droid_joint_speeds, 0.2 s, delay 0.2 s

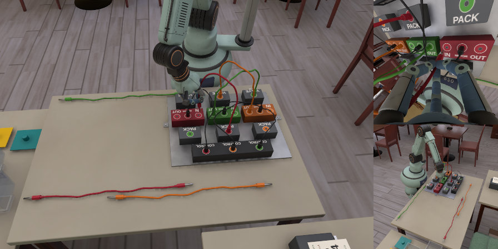R joints 17 15 126 28 53 83, 309 -6 144, -17 41 -90, -54 -80 -26, 3, tips 0 -8 148, 8 4 144, -9 7 148. Torso joints 283. Base. Camera 1067 -35 884, -65 -1 -76, -3 100 1

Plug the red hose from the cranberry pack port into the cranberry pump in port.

[0.00, 0.00, 0.00, 0.00, 0.00, 0.00, 1.00, 0.000, 0.000, 0.000, 0.000, 0.000, 0.000, 0.000, 0.000, 0.000, 0.000, 0.000, 0.000, 0.00]
